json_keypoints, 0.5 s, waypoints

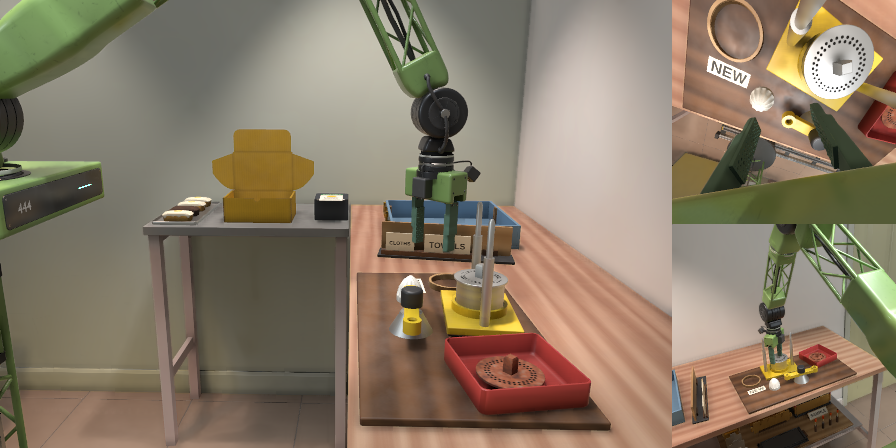R 881 57 961, 0 0 -100, 64 -77 0, 66. Base. Camera 734 -918 1237, -4 97 -24, 100 4 0
{"arm": {"points": [880.7, 57.6, 1081.2, 853.6, 90.4, 961.0, 908.9, 24.5, 961.4]}, "base": [0.0, 0.0, 0.000]}

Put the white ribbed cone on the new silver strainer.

{"arm": {"points": [846.8, 95.0, 1030.7, 819.1, 127.9, 910.7, 874.5, 62.0, 910.8]}, "base": [-0.1, -0.2, 0.000]}
